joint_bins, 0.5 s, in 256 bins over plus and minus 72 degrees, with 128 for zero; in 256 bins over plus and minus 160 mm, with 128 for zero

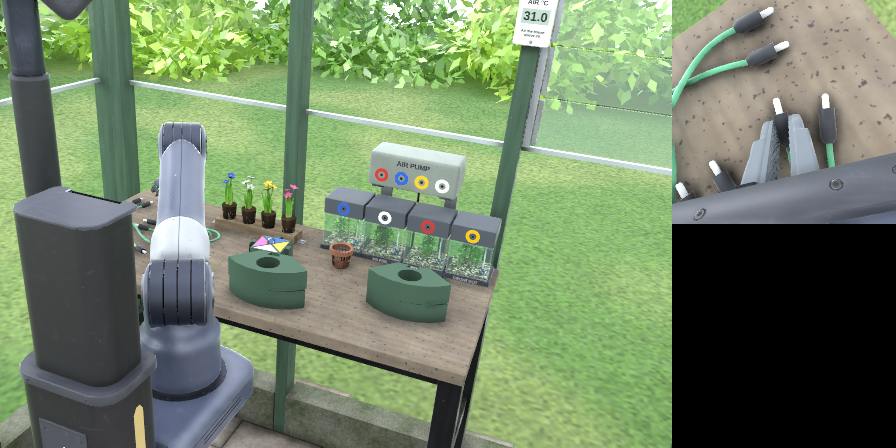R joints -32 69 37 25 53 -53, 644 447 19, 15 49 -86, 96 -29 0, 12. Torso joints 416. Base. Camera -749 -563 746, 86 30 -41, 36 -93 7

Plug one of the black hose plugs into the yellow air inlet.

123 105 144 111 133 159 1 128 128 128 128
